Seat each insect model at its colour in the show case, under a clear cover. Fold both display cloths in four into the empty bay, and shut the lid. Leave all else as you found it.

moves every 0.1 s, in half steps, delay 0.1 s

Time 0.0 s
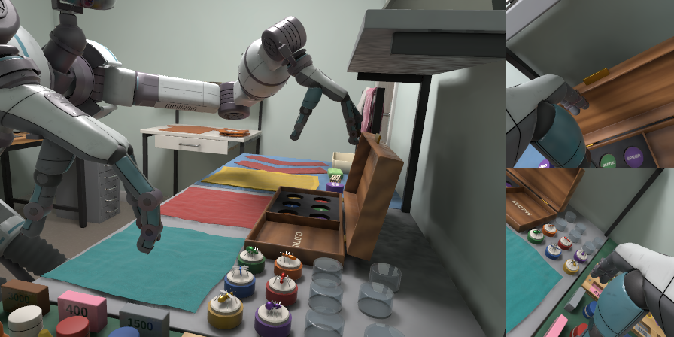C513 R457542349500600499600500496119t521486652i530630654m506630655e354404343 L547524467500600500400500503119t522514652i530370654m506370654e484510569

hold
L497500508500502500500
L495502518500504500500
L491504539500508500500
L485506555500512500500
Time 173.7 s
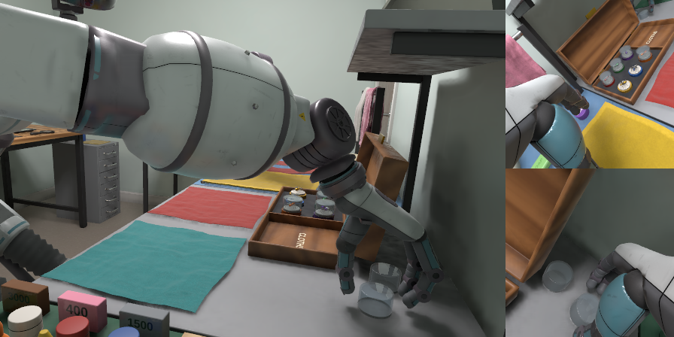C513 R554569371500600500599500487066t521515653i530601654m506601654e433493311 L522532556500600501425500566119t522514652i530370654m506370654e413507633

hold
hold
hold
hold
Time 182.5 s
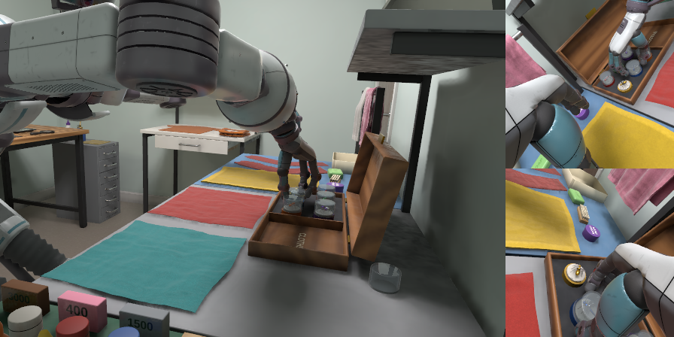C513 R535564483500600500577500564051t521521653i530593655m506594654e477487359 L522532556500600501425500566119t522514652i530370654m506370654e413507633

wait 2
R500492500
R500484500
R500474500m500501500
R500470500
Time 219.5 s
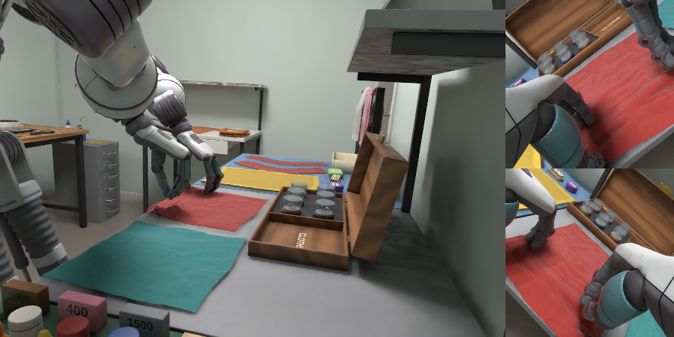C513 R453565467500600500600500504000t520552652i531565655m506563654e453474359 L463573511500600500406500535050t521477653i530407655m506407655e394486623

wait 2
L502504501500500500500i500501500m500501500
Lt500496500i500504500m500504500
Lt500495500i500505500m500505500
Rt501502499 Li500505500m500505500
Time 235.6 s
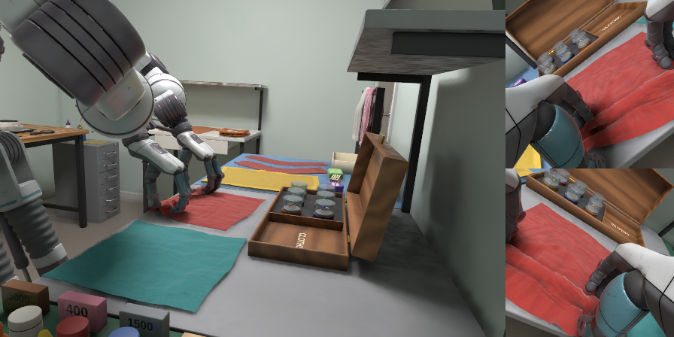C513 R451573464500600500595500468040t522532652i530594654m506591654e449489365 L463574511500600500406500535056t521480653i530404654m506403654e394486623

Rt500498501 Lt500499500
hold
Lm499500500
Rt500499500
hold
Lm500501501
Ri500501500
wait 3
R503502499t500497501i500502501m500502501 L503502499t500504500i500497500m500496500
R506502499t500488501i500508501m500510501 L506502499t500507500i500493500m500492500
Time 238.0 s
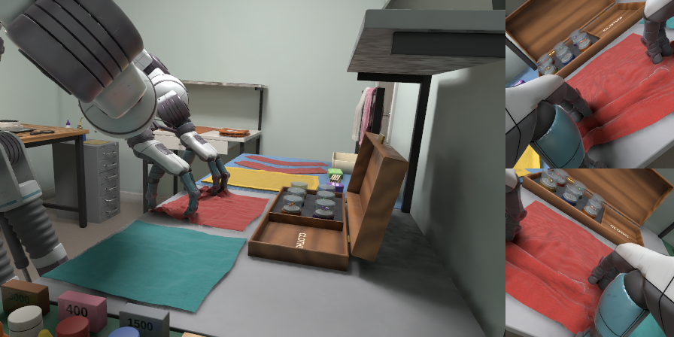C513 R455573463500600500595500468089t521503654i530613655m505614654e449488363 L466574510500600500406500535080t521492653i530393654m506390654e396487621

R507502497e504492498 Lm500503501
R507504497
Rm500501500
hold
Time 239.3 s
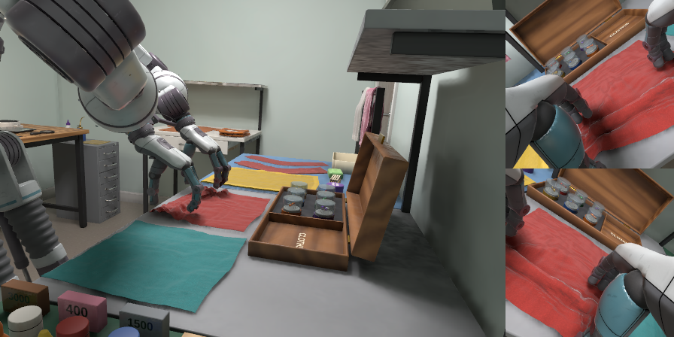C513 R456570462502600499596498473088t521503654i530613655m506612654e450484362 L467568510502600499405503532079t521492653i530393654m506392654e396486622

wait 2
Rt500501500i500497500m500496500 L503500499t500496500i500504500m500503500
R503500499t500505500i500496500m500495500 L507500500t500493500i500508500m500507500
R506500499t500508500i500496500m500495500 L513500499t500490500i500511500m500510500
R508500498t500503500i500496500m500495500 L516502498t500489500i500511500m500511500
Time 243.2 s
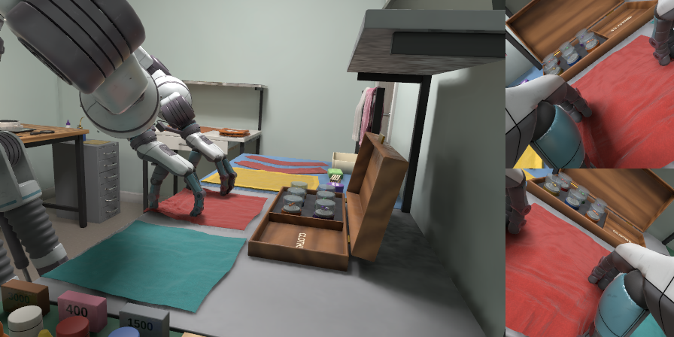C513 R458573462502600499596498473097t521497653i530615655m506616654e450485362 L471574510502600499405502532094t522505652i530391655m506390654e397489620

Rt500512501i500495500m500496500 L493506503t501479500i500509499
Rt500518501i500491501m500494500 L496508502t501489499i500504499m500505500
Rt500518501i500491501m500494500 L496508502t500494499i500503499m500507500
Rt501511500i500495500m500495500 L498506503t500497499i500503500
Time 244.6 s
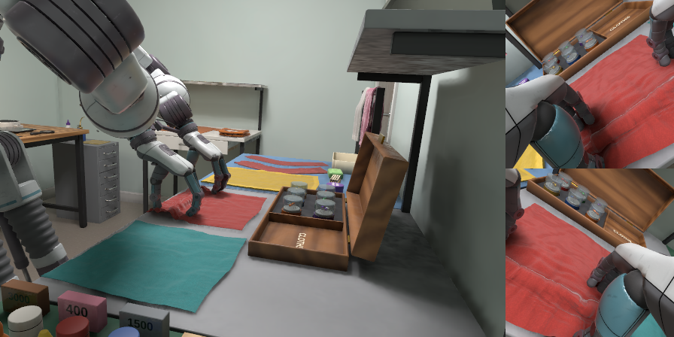C513 R457573462502600500596498473075t521509653i530605655m506605654e450485362 L469573511502600499405502532053t521482653i530408655m505409655e396488621

Rm500499500 Lt500498500m500501500
R501502498 L501504503m500501500
hold
L502502501
Rm500499500 Lm500501500
Li500501500
hold
Lt500498500
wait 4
R503496499t500508500i500496500m500498500 L502496501i500499500m500499500
R504488501t501518499i500490499m500495499 L503488502t500501499i500494500m500494500
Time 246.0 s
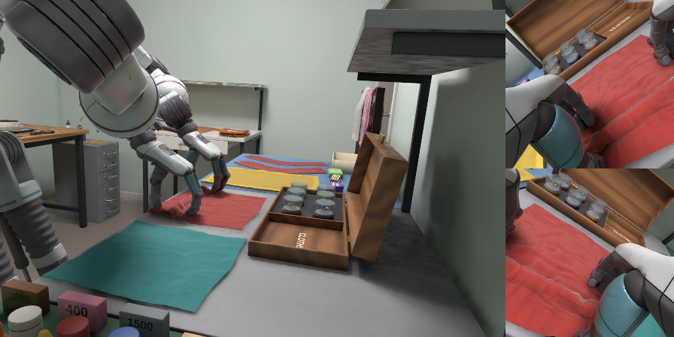C513 R457573462502600500596498473074t522509653i530604655m506604654e450485362 L469573511502600499405502532049t521481654i530411654m506412654e396488621

R507478500t501527498i500483499m500491499 L507476500t500505500i500489500m500488500
R508472498t500496500i500503500m500501500 L512472496t500506500i500489500m500488500
R517480492500496500500t499487501m500504501e503474488 L522480488500498500500
R528492487500494500500e502472482 L531492482
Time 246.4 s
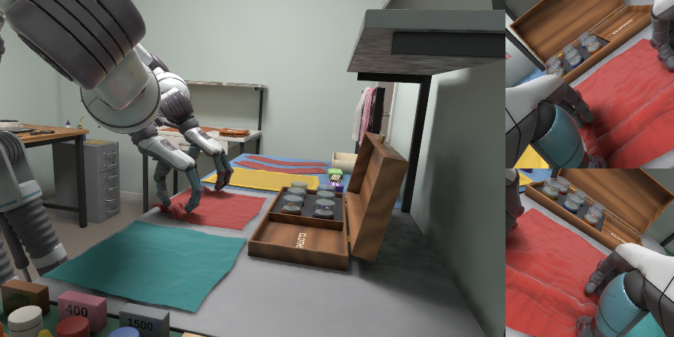C513 R459569462502600499596498473046t522528652i530593654m506597654e450483361 L470569511502600499405503531063t521484653i530401654m505401655e397486622

R524500489 L523500487
hold
hold
hold
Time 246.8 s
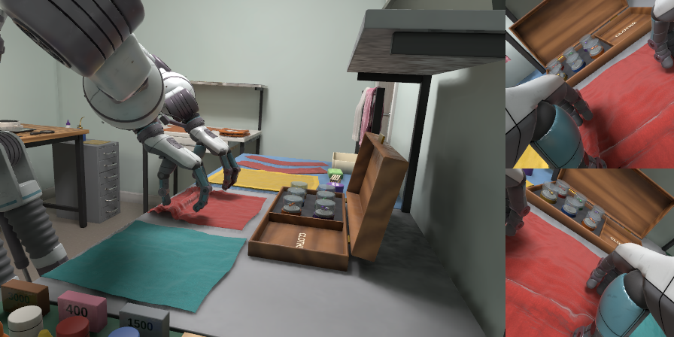C513 R463568460502600499597498476068t521514653i530602654m506602654e451480359 L475569509502600499405502531067t521486653i530398654m505398654e400488619

R504500498 L504500498
R511502495500498500500 L512502493500498500500
R521504490500496500500 L522504488
R527504489501494503500 L526504486502496501500
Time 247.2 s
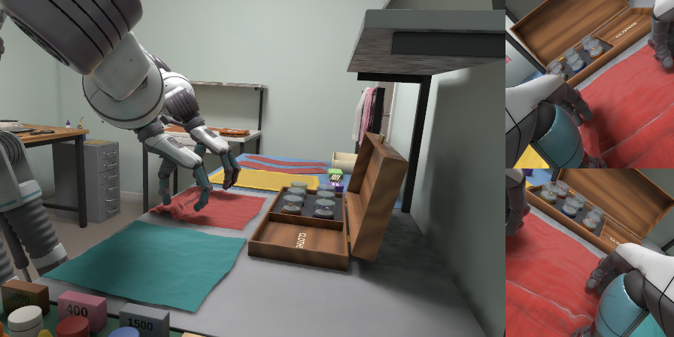C513 R463568460503600499597497476068t521514653i530602654m506602654e450479358 L475568508502600499405503530067t521486653i530398654m505398654e400489619

R530504487501494503500 L530504484
R529502488500494500500e500480486 L529504485499496502500
R524502489500496500500e501482488 L524504489
R516502494500496500500e500488493 L517502492500498500500
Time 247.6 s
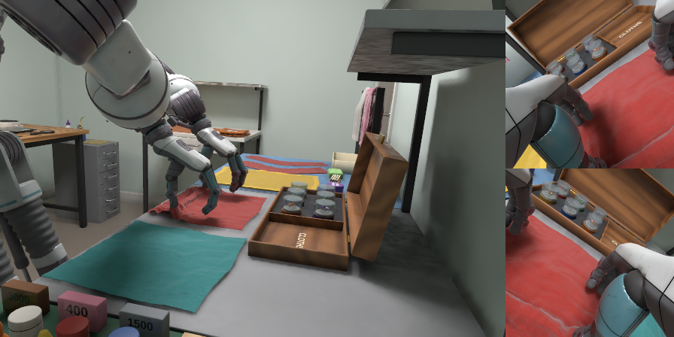C513 R469569457501600499598498480068t521514653i530602654m506602654e450476355 L481569505501600499404502528067t521486653i530398654m505398654e405492615

R507508497e498498496 L508506496
R501514498e498506499 L501514498
R500516500e499508502 L500516500
R500516500 L500516500
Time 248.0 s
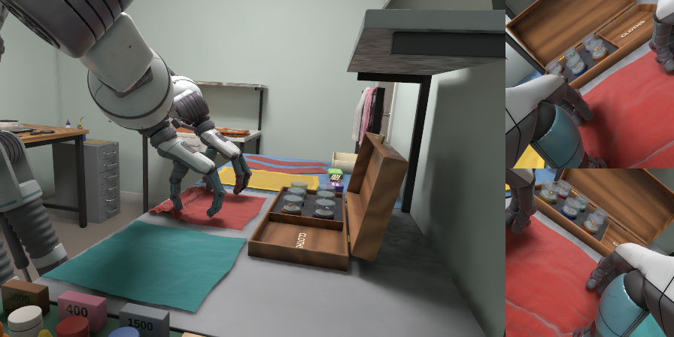C513 R471570456501600499598499482068t521514653i530602654m506602654e450475354 L483571504501600499404501527068t521486653i530398654m505398654e406493613

R502512501 L500512500
R500508500 L500510500
R499506502 L500508500
R500504500
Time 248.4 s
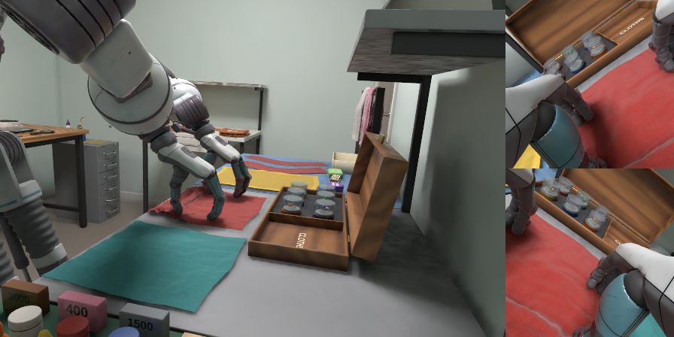C513 R471573456501600499598499482068t521514653i530602654m506602654e450476355 L483573504501600499404502527068t521486653i530398654m505398654e406495613

R500504500 L498504499
hold
hold
Lt501501500
hold
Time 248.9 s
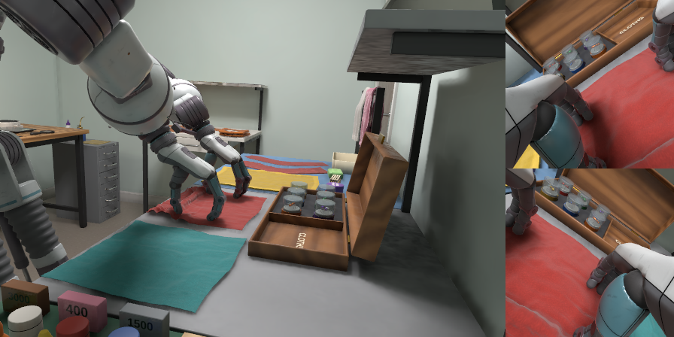C513 R471573457501600500598499482068t521514653i530602654m506602654e449476355 L483574504501600500404501527067t521486653i530398654m505398654e406495613

Rt500505500i500496500m500497500 Lt501495500i500504500m500504500
Rt500506500i500495500m500495500 Li500505500m500505500
Ri500495500 Li500505500m500505500
Ri500495500m500495500 Lt501495500i500505500m500505500
Rt501505500i500495500m500495500 Li500505500m500505500
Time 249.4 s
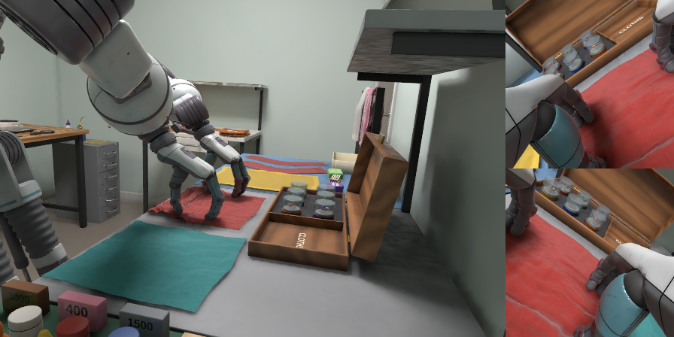C513 R471573457501600500598499482061t521516653i530597654m506598654e449477355 L483573504501600500404501527060t521484653i530403654m506403655e406495613

Ri500495500m500495500 Lt500495500i500505500m500505500
Rt500505500i500495500m500495500 Li500505500m500505500
Rt500505500i500495500m500495500 Lt500495500i500505500m500505500
Rt500505500i500495500m500495500 Lt501495500i500505500m500505500
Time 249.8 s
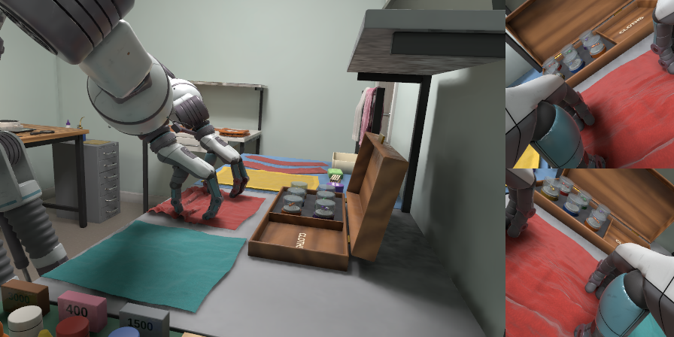C513 R471573457501600500598499482052t521518653i530591655m506591654e449477355 L483573504501600499404501527051t521481653i530410654m506410655e406495613

Rt500505500i500495500m500495500 Lt501495500i500504500m500505500
Rt500506500i500495500m500495500 Lt501494500i500504500m500505500
Ri500495500m500495500 Lt500494500i500504500m500505500
Rt501507500i500495500m500495500 Lt500494500i500504500m500505500
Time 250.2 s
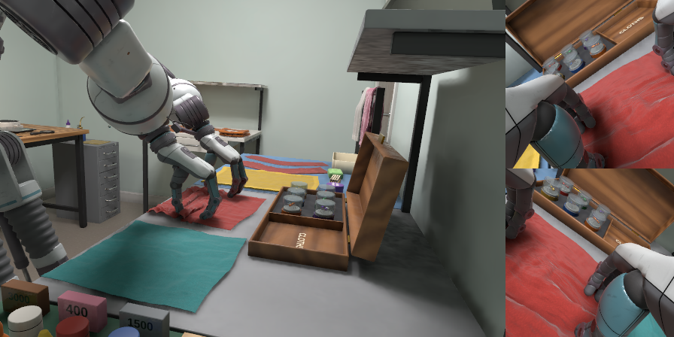C513 R471573457501600500598499482044t521520654i530585655m506584654e449476355 L483573504501600499404501527042t521478653i529415654m506416655e406495613

Rt501507500i500495500m500495500 Lt500493500i500505500m500505500
Rt501508500i500495500m500495500 Lt500493500i500505500m500505500
Rt500508499i500495500m500495500 Lt500493500i500505500m500505500
Rt500508499i500495500m500495500 Lt500492499i500505500m500505500
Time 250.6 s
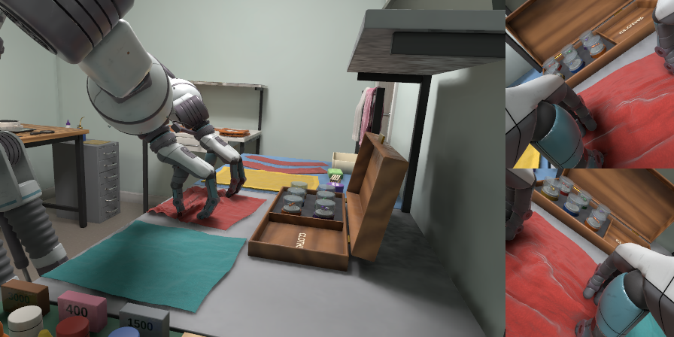C513 R471573457501600500598499482033t521524654i530579655m506578654e449476355 L483573504501600499404501527031t521473654i529422655m506423655e406495613

Rt500508500i500495500m500495500 Lt501492499i500505500m500505500
Rt500506500i500495500m500495500 Lt501492500i500505500m500505500
Rt500506500i500494500m500495500 Li500505500m500505500
Rt500508500i500494500m500495500 Lt500493500i500505500m500506500
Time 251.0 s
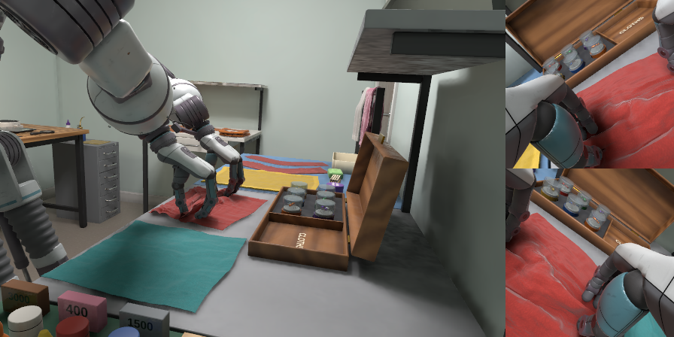C513 R471573457501600500598499482021t521531654i530573655m506572655e449476355 L483573504501600499404501527018t521467654i529428655m506429655e406495613

Ri500494500m500495500 Lt500492499i500505500m500506500
Rt500509500i500494500m500495500 Lt500492499i500506500m500506500
Rt500510499i500494500m500495500 Lt500492500i500506500m500506500
Rt500511499i500494499m500495500 Li500506499
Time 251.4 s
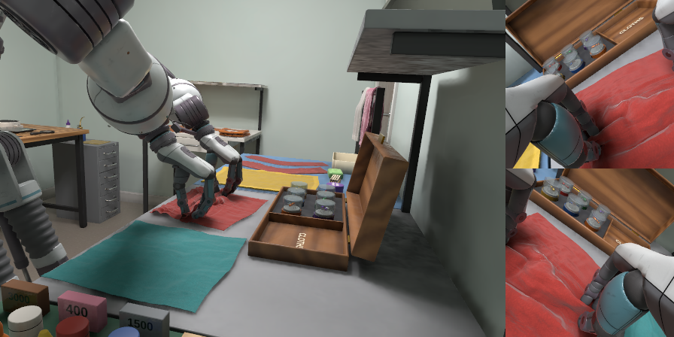C513 R471573457501600500598499482009t521536654i530566655m506565655e449476355 L483573504501600499404501527005t521461654i529434655m506436655e406495613

Rt501510499m500496500 Lt500492500
Rt501509499 Lt500490499
Rt500508500 Lt500490499
Rt500509499 Lt501490499
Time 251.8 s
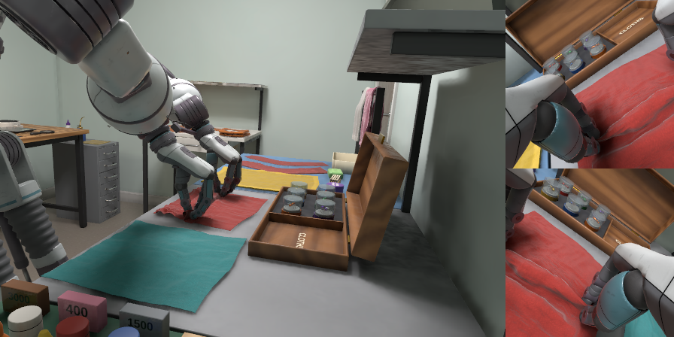C513 R471573457501600500598499482000t521544654i530562655m506561655e449476355 L483573504501600499404501527000t521456655i530437655m506439655e406495613

Rt500510499 Lt501492498m500501499
Rt501508498i500497499m500499499 Lt501489497i500506498m500502499
Rt501512497i500494498m500498499 Lt501486495i500509497m501503498
Rt502515495i500491497m500497498
hold
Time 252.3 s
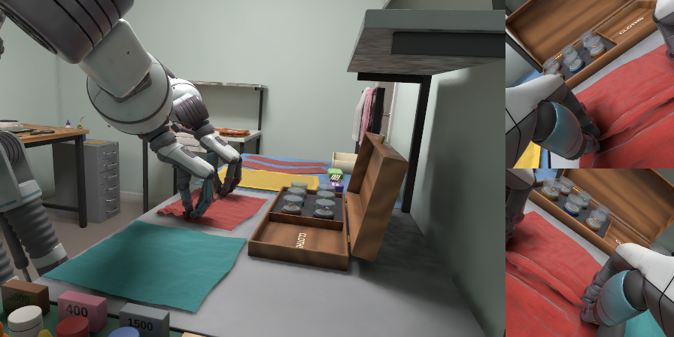C513 R471573457501600500598499482000t521546655i530563655m506561655e449476355 L483573504501600499404501527000t521454654i530436655m506439655e406495613

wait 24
R501502498 L502500501
R501498498 L502496501
R503494499 L502492501
R501492498 L500492500
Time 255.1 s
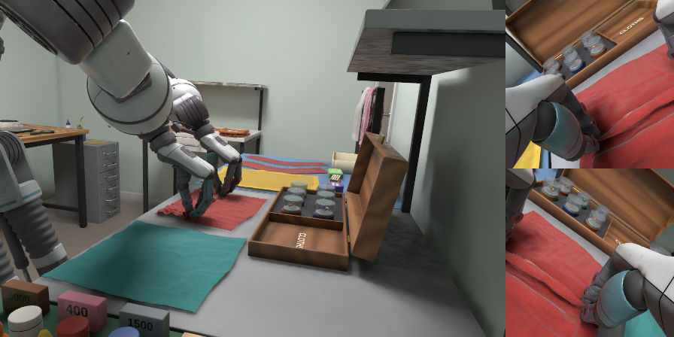C513 R471573457501600500598499482000t521546655i531563655m506560654e449477354 L483573504501600499404501527000t521454654i530436655m506439654e406495613

hold
hold
L500500500
hold
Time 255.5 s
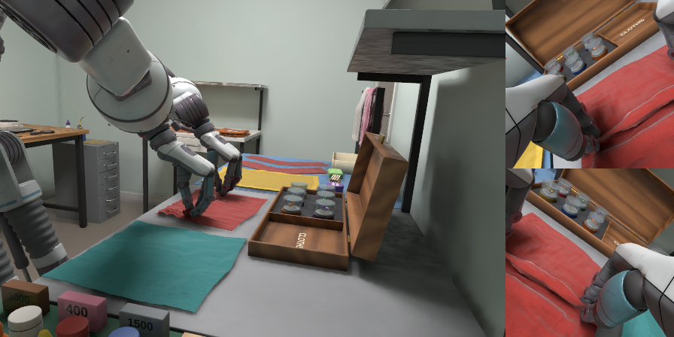C513 R471572456502600499598498482000t521546655i531563655m506560654e449476354 L483572504502600499404502527000t521453654i530436655m506439654e406494613

hold
R500500500t501512496i499495498m500500499 Lt501490497i499504498m500500499
Rt501501498i499509502m500510501 L501502498t501504499i500489501m499486501
R502500501t501488499i499518501m500517501 L503502499t501521500i500477501m499475502
Rt501484499i499523500m500519500 L506502499t501527500i500471500m500473500
Rt500485500i500518499m500515500 Lm500484499
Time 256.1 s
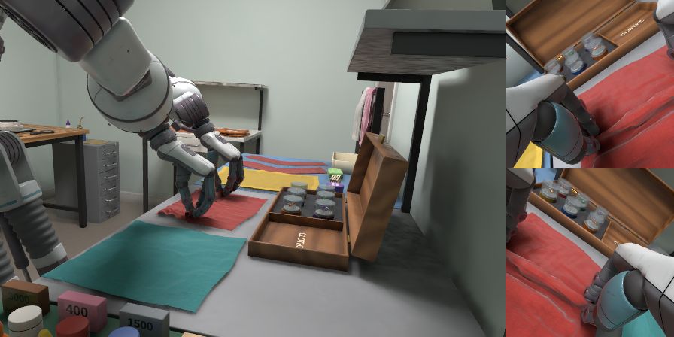C513 R471571456502600499598498482005t521544653i530569657m505570655e449476354 L483572504502600499404502527013t522459654i530426656m506426655e406494613

R501500498502500501500i500509499m500510500 L504500498m500489499
L503500499502500501500i500497499
R501500498 L506500499
R502502501
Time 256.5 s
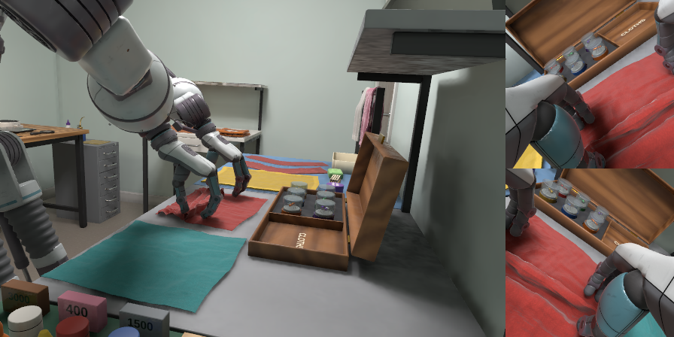C513 R472571456501600500598499482035t521530653i530586655m505586654e449476354 L484572504501600500404501527053t522479653i530405655m506406655e406494613

L506500499499500502500
R503500499499500502500 L506500499
L506500499
hold
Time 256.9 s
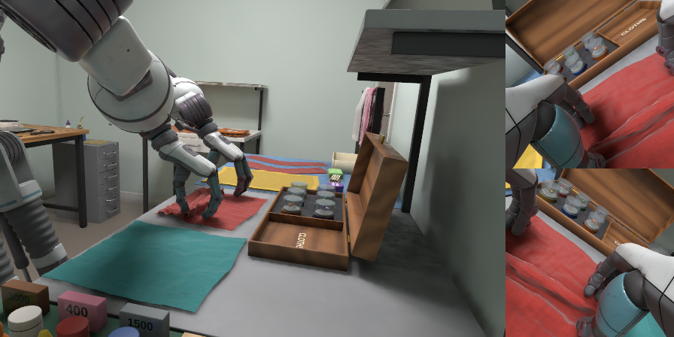C513 R472572456501600500598499482036t521529653i530586655m505586654e449476354 L485572504500600500404500527054t522479653i530405654m506405655e407495612

R500502500 L503500499
L506500499
R503500499
R503500499502500501500 L506502499502500501500
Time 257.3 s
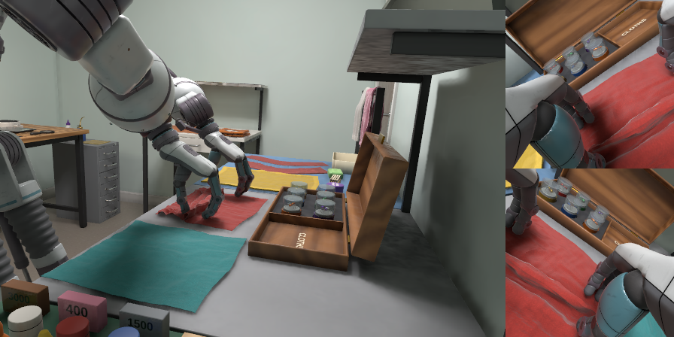C513 R472572456500600500598500482036t521529653i530586655m505586654e449476354 L486572504500600500404500527054t522479653i530405654m506405655e408495612

R503500499
hold
L501502498
R500504500 L503504499
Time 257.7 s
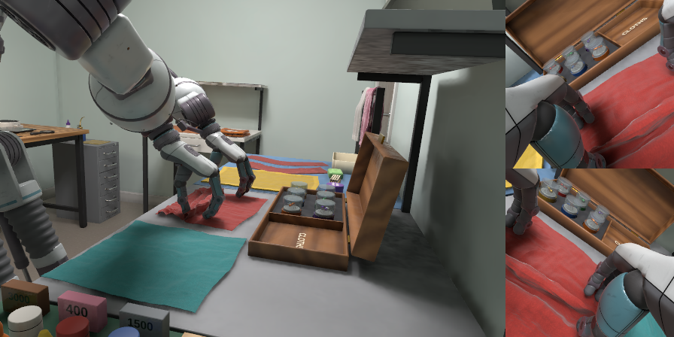C513 R472572456500600500598500482036t521529653i530586655m505586654e449475353 L487572503500600500404500527054t522479653i530405654m506405655e409495611

R500508500e504498505 L502508501
R500510500 L500508500
R502506501 L498508499
R500506500
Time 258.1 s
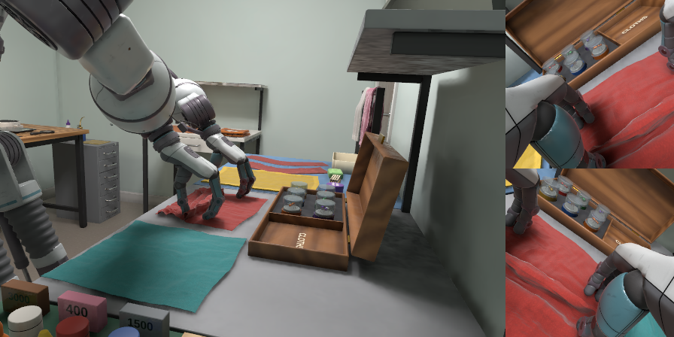C513 R472573456500600500598500482036t521529653i530586655m505586654e450475354 L487573504500600500404500527054t522479653i530405654m506405655e409495611

L500504500
L500504500
hold
R500504500499500502500
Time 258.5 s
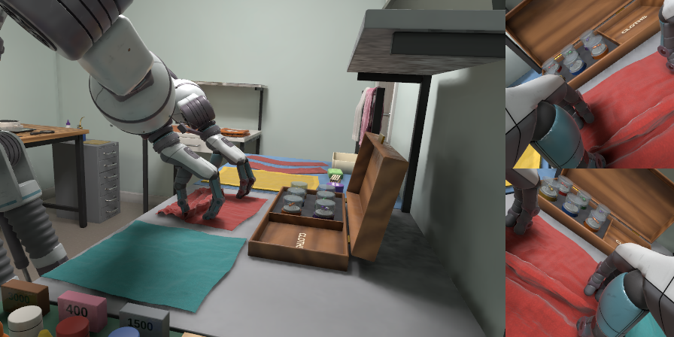C513 R472573456500600500598500482036t521529653i530586655m505586654e449475354 L487574503500600500404500527054t521479653i530405654m505405654e408496611

Ri500500499 Lm501499500
hold
Rt500505500i500495500m500496500 Lt500495500i500503500m500503500
Ri500497500m500495500 L500504500499500502500t500494500i500505500m500504500
Rt500505500i500496500m500495500 Lm500505500
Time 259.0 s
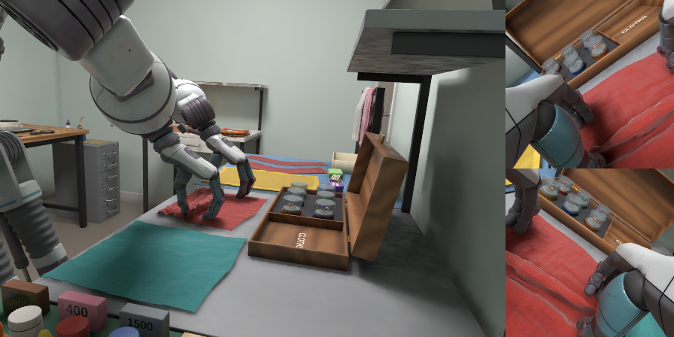C513 R472573456500600500598500482035t521530653i530585654m505585654e450475354 L487574503500600500404500527053t521479653i530405654m506405654e409496611

R501504498501500503500t500504500i500496500m500495500 Lt500495500i500504500m500504500
Rt500504500m500495500 Lt500495500i500504500m500504500
Rt500505500i500496500m500495500 Li500504500m500504500
Rt500505500i500496500m500495500 Lt500495499i500504500m500504500
